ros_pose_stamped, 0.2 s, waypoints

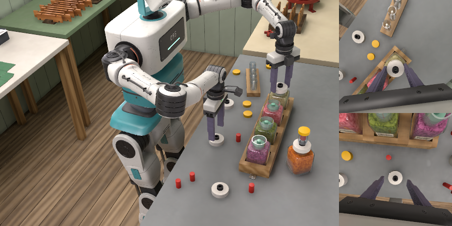R 351 -82 59, 0 0 -100, 0 -100 0, 82. L 519 203 124, 0 0 -100, 59 81 0, 59. Base. Camera 825 -1224 1096, -41 68 -61, 89 46 -8
right_pose: {position: {x: 0.3512, y: -0.0815, z: 0.0594}, orientation: {x: -1.000, y: -0.002, z: 0.000, w: 0.002}}
right_gripper: {position: 0.0816}
left_pose: {position: {x: 0.5188, y: 0.2032, z: 0.1245}, orientation: {x: 0.312, y: 0.950, z: 0.000, w: 0.001}}
left_gripper: {position: 0.0586}
base: {forward: 0.0000, left: 0.0000, turn_left: 0.000}

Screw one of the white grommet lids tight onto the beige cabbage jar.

right_pose: {position: {x: 0.3517, y: -0.0809, z: 0.0593}, orientation: {x: -1.000, y: -0.001, z: 0.001, w: 0.005}}
left_pose: {position: {x: 0.5188, y: 0.2032, z: 0.1245}, orientation: {x: 0.308, y: 0.951, z: 0.000, w: 0.002}}
left_gripper: {position: 0.0645}
base: {forward: 0.0000, left: 0.0000, turn_left: 0.001}
